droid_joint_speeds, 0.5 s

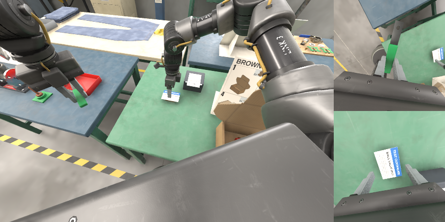R joints 108 20 -123 96 -62 14 -74, 551 -192 74, 0 0 -100, 85 -52 0, 86. L joints 136 25 -111 120 -69 35 24, 430 169 282, 0 0 -100, 34 -94 0, 21. Torso joints 673. Base. Camera 117 -22 556, 52 -17 -83, -31 -95 0

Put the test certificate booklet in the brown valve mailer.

[-0.14, -0.05, -0.11, -0.08, 0.14, -0.10, -0.01, 0.22, 0.01, 0.00, 0.00, 0.00, 0.00, 0.01, 0.00, 1.00, -0.003, 0.000, 0.000, 0.000]
